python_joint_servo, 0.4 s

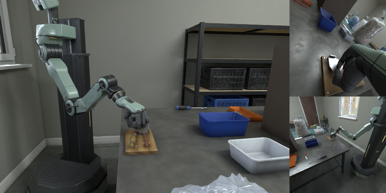R joints -67 35 92 7 -82 -10, 318 671 31, 5 14 -99, 20 97 15, 0, tips 22 42 129, 25 68 131, 8 53 89, -13 49 80. Torso joints 415. Base. Camera 1058 903 361, -94 -26 -22, -26 96 1
arm.servo_j([-1.167, 0.610, 1.600, 0.126, -1.424, -0.177])
arm.gripper.move(0.000)
arm.move_thumb(0.022, 0.042, 0.129)
arm.move_index(0.025, 0.068, 0.131)
arm.move_middle(0.008, 0.053, 0.089)
arm.move_ring(-0.013, 0.049, 0.080)
torso.move(0.415)
base.move(0.000, 0.000, 0.000)

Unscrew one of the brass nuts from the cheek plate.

arm.servo_j([-1.132, 0.635, 1.558, 0.256, -1.442, -0.365])
arm.move_thumb(0.023, 0.052, 0.124)
arm.move_index(0.026, 0.060, 0.126)
arm.move_middle(0.008, 0.053, 0.082)
arm.move_ring(-0.013, 0.049, 0.074)
